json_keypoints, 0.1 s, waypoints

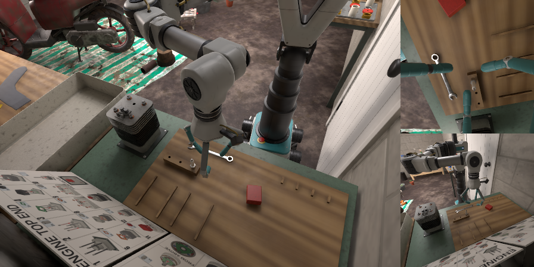R 591 -189 113, 0 0 -100, 60 -80 0, 54, tips 0 -34 175, 29 16 175, -29 16 175. Base. Camera 905 -74 662, -57 -25 -78, -32 94 -7
{"arm": {"points": [591.0, -188.7, 233.5, 569.2, -159.3, 113.4, 613.2, -218.7, 113.6], "thumb": [0.0, -33.7, 175.1], "index": [28.8, 16.3, 175.5], "middle": [-28.9, 16.5, 175.2]}, "base": [0.0, 0.0, 0.000]}

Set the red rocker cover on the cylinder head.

{"arm": {"points": [601.4, -124.9, 202.2, 580.0, -95.2, 82.0, 623.6, -155.1, 82.3], "thumb": [0.0, -33.6, 175.2], "index": [29.1, 16.4, 175.6], "middle": [-29.0, 16.4, 175.2]}, "base": [-0.3, -0.2, 0.000]}
